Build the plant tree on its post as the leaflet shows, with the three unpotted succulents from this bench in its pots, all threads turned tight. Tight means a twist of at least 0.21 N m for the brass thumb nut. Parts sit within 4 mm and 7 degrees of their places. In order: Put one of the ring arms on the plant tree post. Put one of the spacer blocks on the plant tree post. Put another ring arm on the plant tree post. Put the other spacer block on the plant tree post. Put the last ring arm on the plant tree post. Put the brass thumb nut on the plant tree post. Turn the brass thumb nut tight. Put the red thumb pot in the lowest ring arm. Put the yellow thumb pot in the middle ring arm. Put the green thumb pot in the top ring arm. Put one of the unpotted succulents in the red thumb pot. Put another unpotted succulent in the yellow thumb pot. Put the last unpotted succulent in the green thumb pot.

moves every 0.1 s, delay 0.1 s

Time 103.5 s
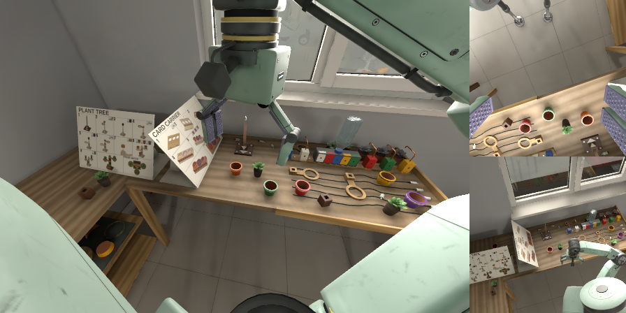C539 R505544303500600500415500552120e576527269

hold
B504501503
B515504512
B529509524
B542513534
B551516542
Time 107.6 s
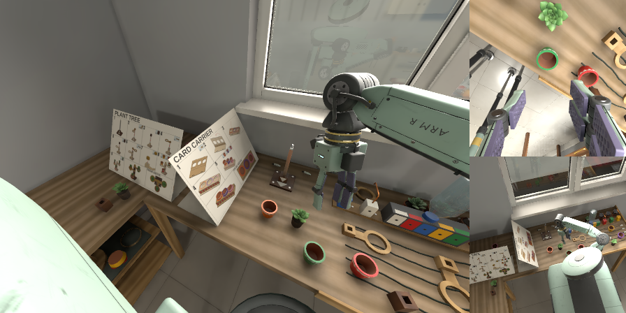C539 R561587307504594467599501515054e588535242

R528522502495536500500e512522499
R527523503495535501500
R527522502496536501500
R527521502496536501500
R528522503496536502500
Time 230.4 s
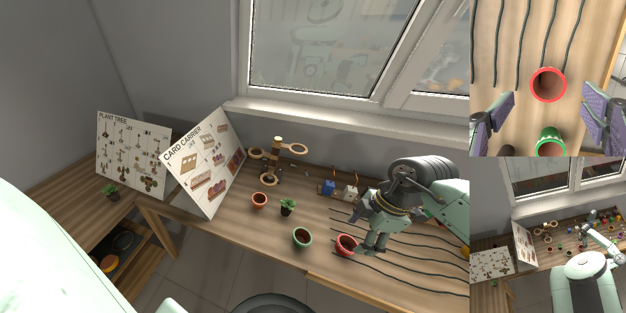C539 R590619302500600500481500402080e594560212

R499505500
R499512500
R499520500
R499525500
R499524500
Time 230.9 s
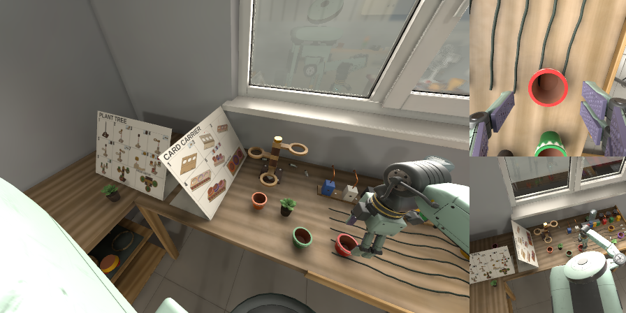C539 R590624302501600500480500402080e594562212

R500520500
R500513500
R500508500
hold
hold
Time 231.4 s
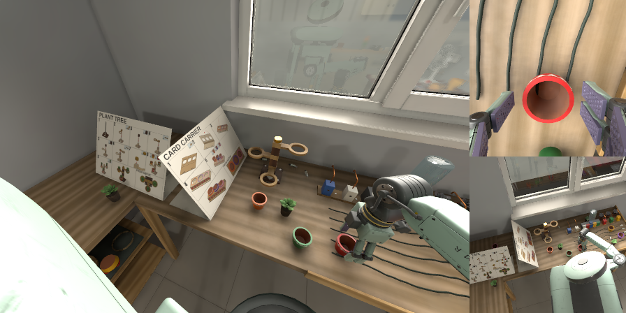C539 R589633302500600500480500402080e595566212

R500500500500500500471
hold
hold
hold
hold
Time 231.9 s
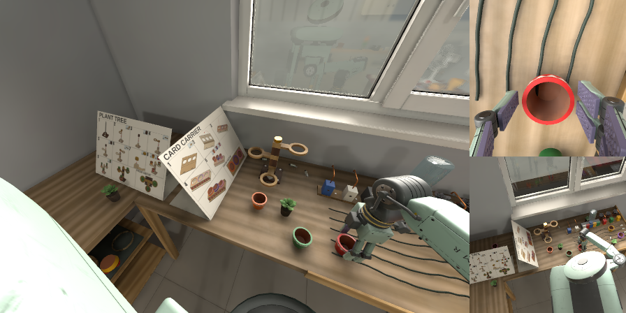C539 R590633302500600500480500402067e595566212

hold
hold
R500500500500500500491
hold
hold
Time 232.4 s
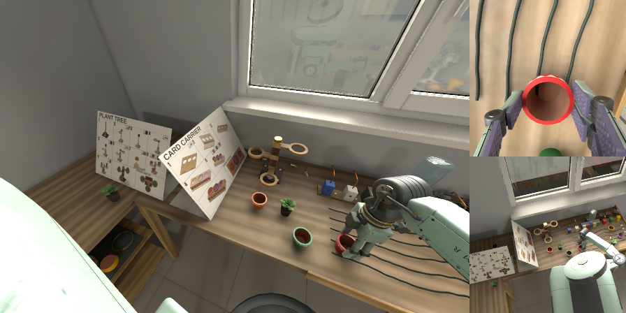C539 R590633302500600500480500402058e595566212

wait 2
R500496500
R500492500
R498486503
R494481508500501500500
R487476515
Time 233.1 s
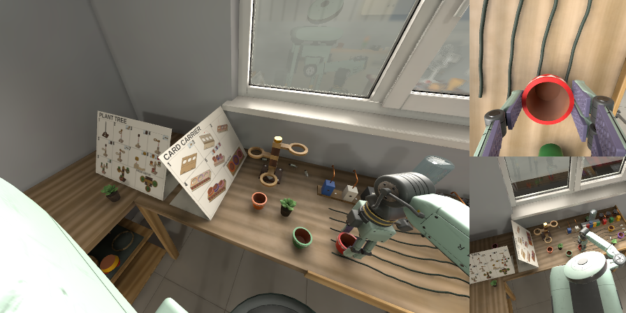C539 R589630303501600500480500402058e595565213

R481474523500501500500
R475475530500501500500
R473477534500502500500
R471477537
R470477537e500488543
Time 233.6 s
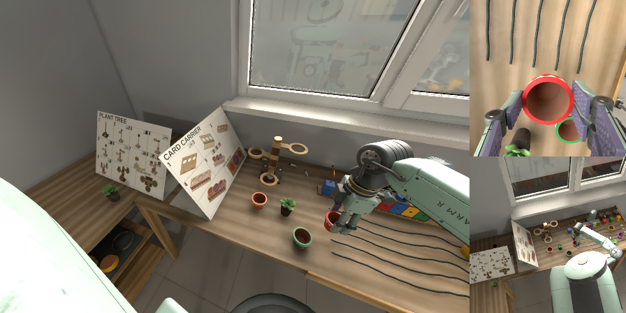C539 R578617315501600499478500403058e596556227

R470479537
R470482538
R470487538501499501500
R469493539501498501500
R469501540501497500500
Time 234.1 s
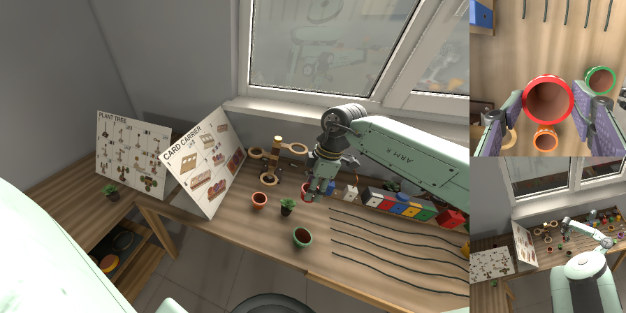C539 R562606335500600499478500402058e594549251

R469508540
R469512539501499500500
R469514539501499500500e486510546
R472515536
R477513530
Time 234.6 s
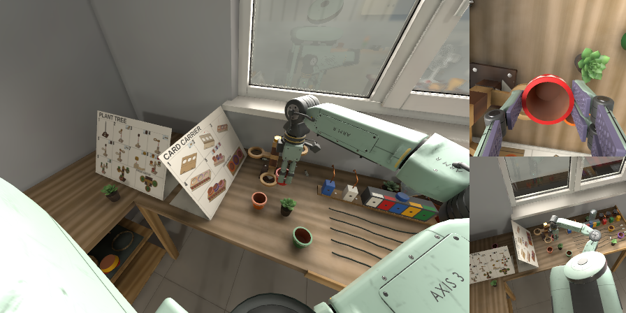C539 R545610356500600500481500402058e587550277

R483509521
R490505512500499500500
R496503506
R499501502
hold
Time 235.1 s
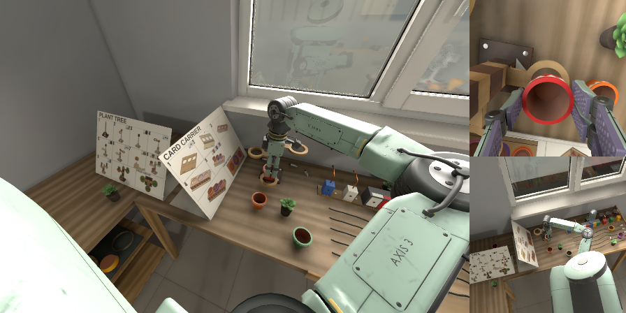C540 R537615366500600500482500402058e582553288

hold
R501503500
R501506500
R501512500
R501515500
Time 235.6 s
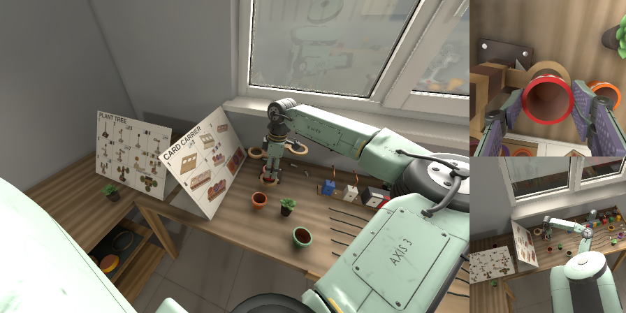C539 R537616367500600500482500402058e582553288

R500517500
R499517500
R500515500
R500512500
R500508500
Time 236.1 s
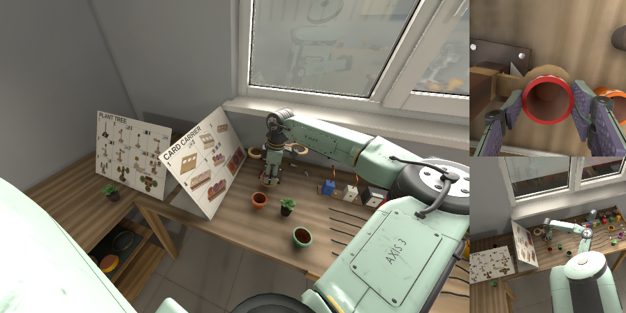C540 R537625367500600500482500402058e583557289

R500505500
hold
R500501500
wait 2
R500501500500500500517
hold
